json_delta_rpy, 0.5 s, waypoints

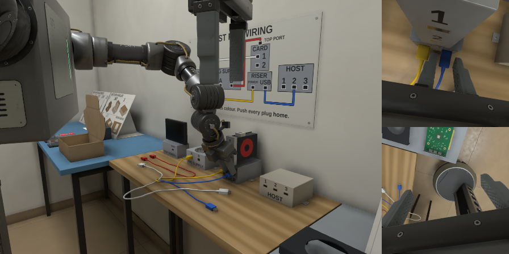R 381 -310 379, 0 0 -100, -64 -77 0, 110. L 596 151 56, 47 18 -87, 36 -93 0, 27. Camera 243 -630 375, 27 94 -19, 96 -27 -2

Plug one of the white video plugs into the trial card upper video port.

{"right": {"position": {"x": -0.1, "y": -0.1, "z": 0.1}}, "left": {"position": {"x": -29.1, "y": -14.0, "z": 43.7}, "rotation": {"roll": -0.8, "pitch": -0.6, "yaw": -14.8}, "grip": 0.32}}
